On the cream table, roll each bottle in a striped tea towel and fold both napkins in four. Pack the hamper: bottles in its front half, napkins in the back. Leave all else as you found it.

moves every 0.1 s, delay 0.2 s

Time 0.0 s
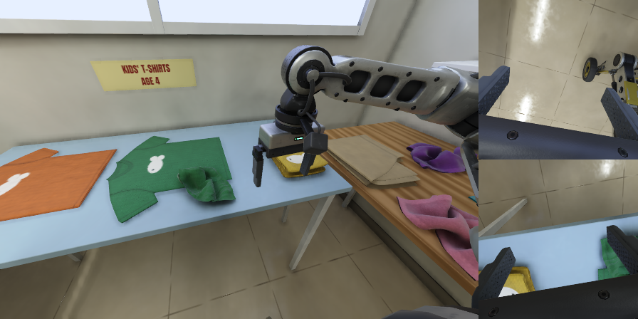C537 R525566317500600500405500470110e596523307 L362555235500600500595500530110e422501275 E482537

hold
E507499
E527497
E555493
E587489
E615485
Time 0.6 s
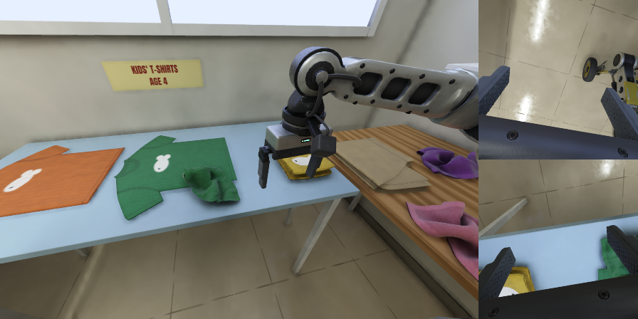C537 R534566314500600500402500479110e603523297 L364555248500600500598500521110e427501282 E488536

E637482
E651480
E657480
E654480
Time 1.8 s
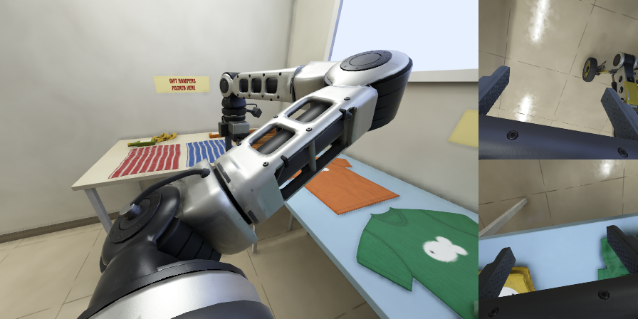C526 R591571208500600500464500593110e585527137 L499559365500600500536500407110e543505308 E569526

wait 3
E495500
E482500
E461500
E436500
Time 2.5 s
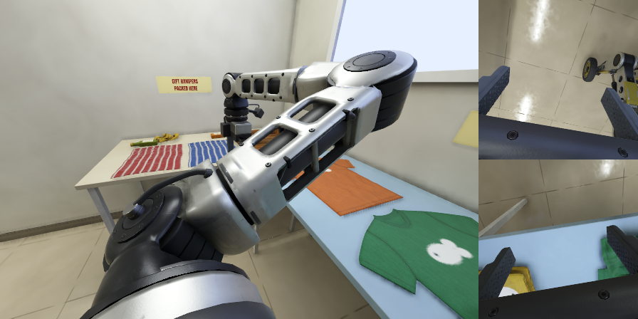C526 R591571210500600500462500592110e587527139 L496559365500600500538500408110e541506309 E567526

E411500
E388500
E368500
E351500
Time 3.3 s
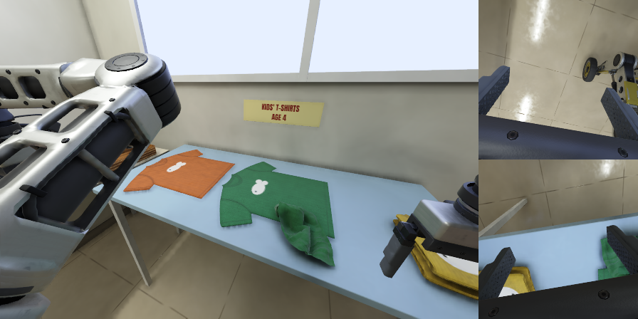C526 R562571296500600500401500515110e621527256 L380559294500600500599500485110e451505304 E508526

E328500
E336499
E349499
E365500
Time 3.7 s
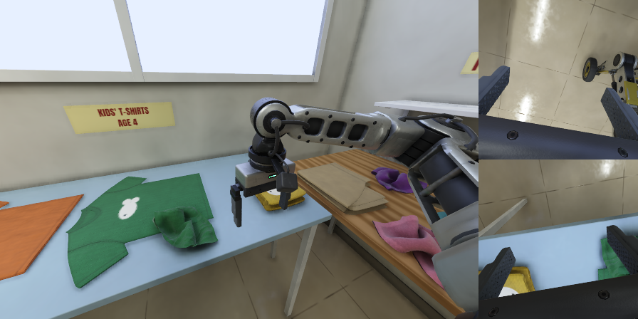C526 R497571319500600500418500442110e567527331 L367559192500600500582500558110e412506248 E465526

E385500
E408500
E433500
E460500
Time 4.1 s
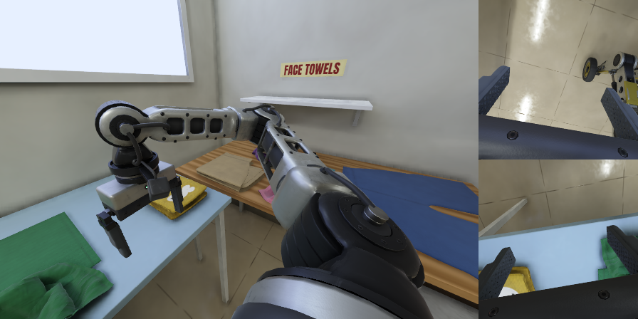C526 R450571304500600500460500408110e504527350 L404559128500600500540500592110e414506199 E434526

hold
hold
hold
hold
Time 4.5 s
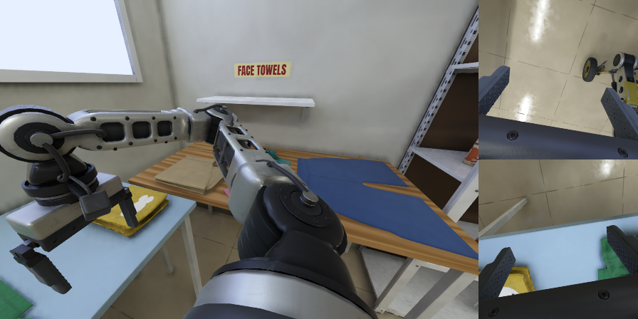C526 R440571296500600500473500404110e487527350 L419559115500600500527500596110e418506187 E426526

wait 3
E511501
E534503
E566505
E597507
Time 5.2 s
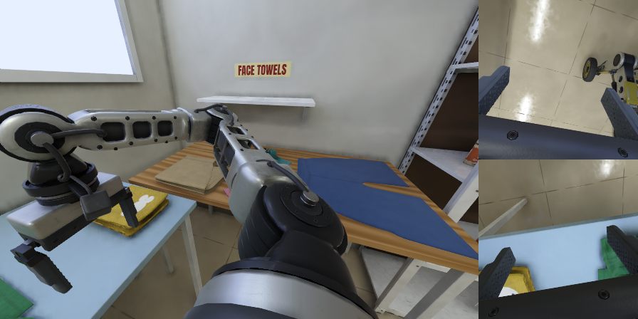C526 R443570299500600500469500405110e493527350 L414559119500600500531500595110e417505191 E428526

E624509
E642511
E650512
E647511
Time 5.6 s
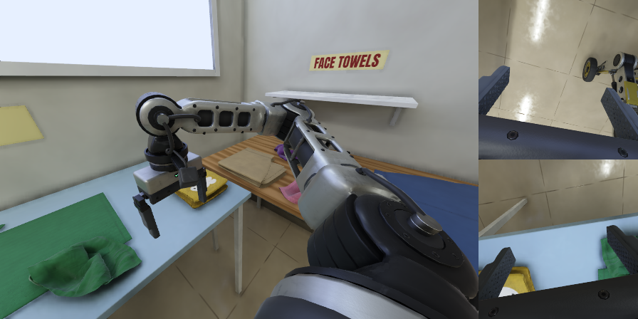C528 R483570318500600500428500431110e551526340 L373558172500600500572500569110e410505235 E456528

E634510
E611508
E581506
hold
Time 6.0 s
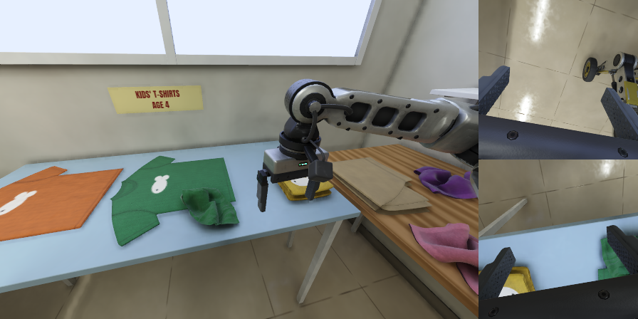C531 R538569312500600500401500484110e606525291 L365557254500600500599500516110e430504285 E491531

hold
hold
hold
hold
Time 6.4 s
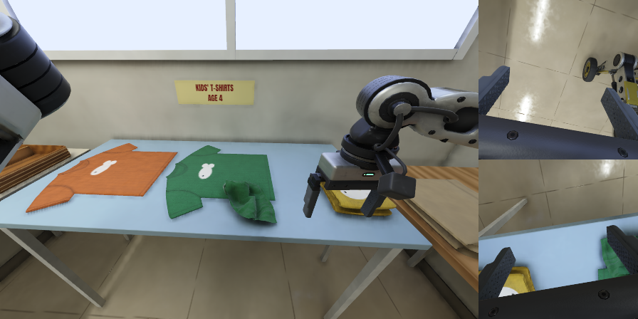C532 R551568305500600500400500500110e615525274 L371557276500600500600500500110e440503296 E500531

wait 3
B500500504
B500500511
B500500518
B500500525
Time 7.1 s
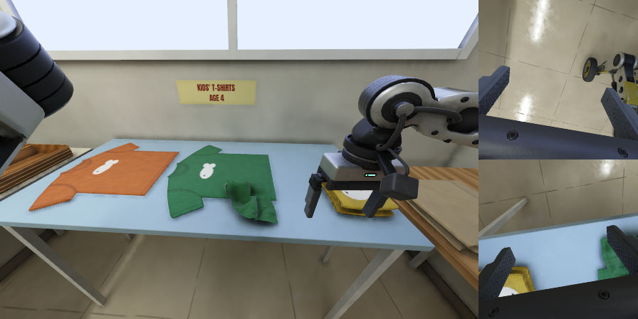C532 R551568305500600500400500500110e615525274 L371557276500600500600500500110e440503295 E500531

L500500499 B500500532
R499500500 B500500538
B500500544
L499500500 B500500550
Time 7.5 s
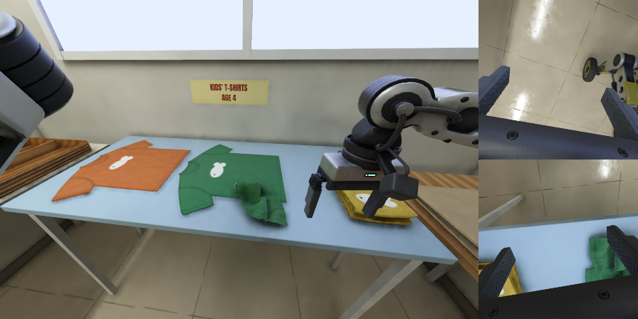C532 R551568305500600500400500500110e614525275 L371557276500600500600500500110e439503295 E500531

B500500556
B500500561
L500500499 B500500566
B500500570
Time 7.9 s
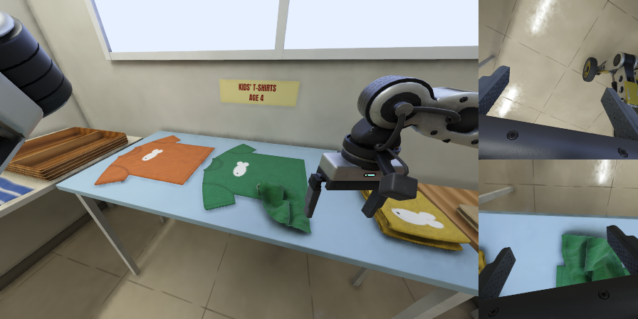C532 R551568305500600500400500500110e614525277 L371557276500600500600500500110e438503294 E500531

B500500573
R499500501 B500500576
B500500578
R500500500 B500500580
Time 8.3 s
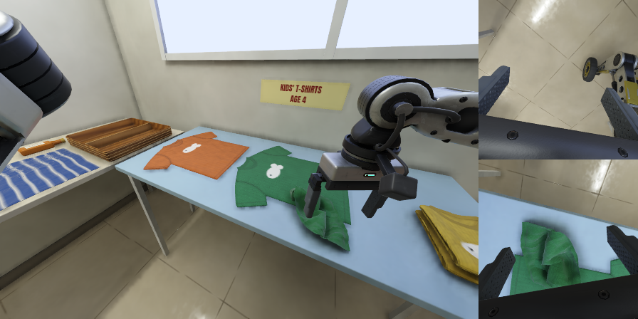C532 R551568305500600500400500500110e613525277 L371557275500600500600500500110e438503294 E500531

B500500582
B500500583
B500500583
B500500582
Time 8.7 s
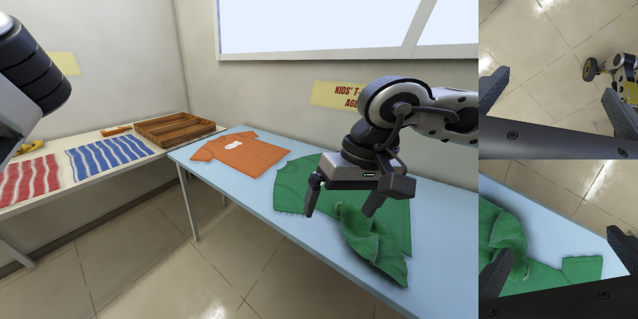C532 R551568305500600500400500500110e613525278 L371557275500600500600500500110e437503294 E500531

B500500581
B500500579
B500500576
B500500573
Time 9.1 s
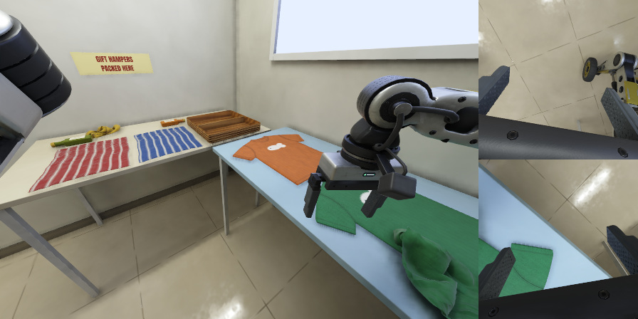C532 R551568305500600500400500500110e613525277 L371557275500600500600500500110e438503294 E500531

B500500570
B500500566
B500500562
B500500557
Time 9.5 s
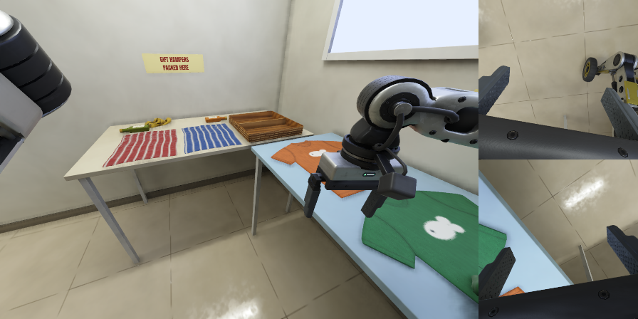C532 R551568305500600500400500500110e613525277 L371557275500600500600500500110e438503294 E500531

B500500551
B500500545
L500500501 B500500539
B500500533
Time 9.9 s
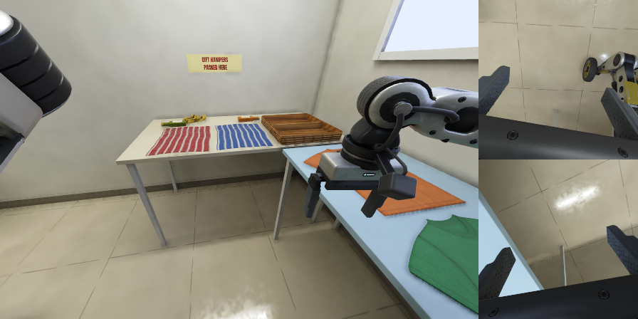C532 R551568305500600500400500500110e614525276 L371557275500600500600500500110e439503295 E500531

R501500500 B500500526
L501500500 B500500519
B500500512
R501500499 L501500501
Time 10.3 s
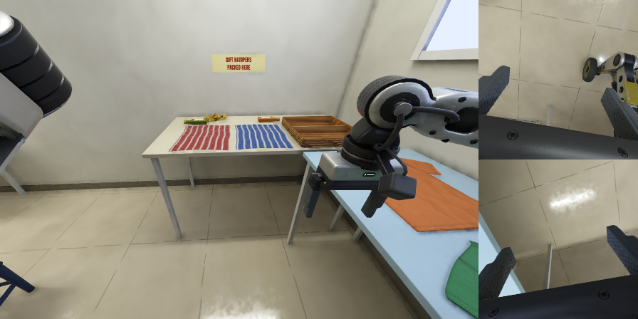C532 R551568305500600500400500500110e615525274 L371557276500600500600500500110e440503295 E500531

B508500500
R500500500 B521500499
B537500500
B548500501
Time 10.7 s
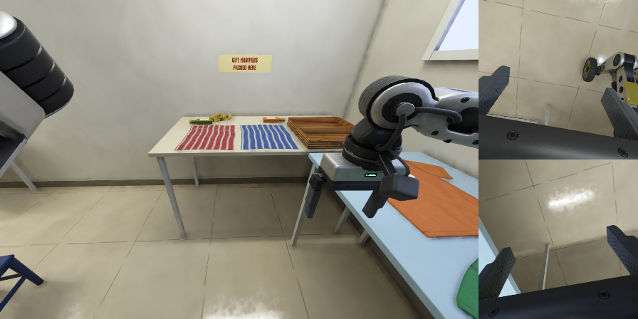C531 R551568305500600501400500500110e615525276 L371557276500600500600500500110e440503298 E500531

B554500501
B554500500
B549500500
B539500500
